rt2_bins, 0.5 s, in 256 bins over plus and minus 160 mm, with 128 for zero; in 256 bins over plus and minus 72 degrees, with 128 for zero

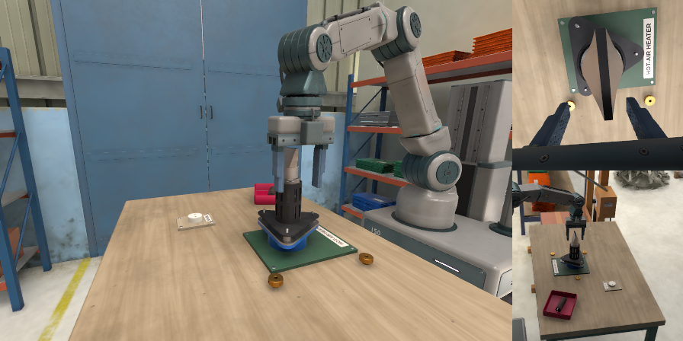R 551 57 158, -1 -3 -100, -100 5 1, 70. Camera 797 420 270, -39 -90 -20, -92 40 0

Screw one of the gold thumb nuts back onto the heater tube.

0 175 161 65 84 130 106 138
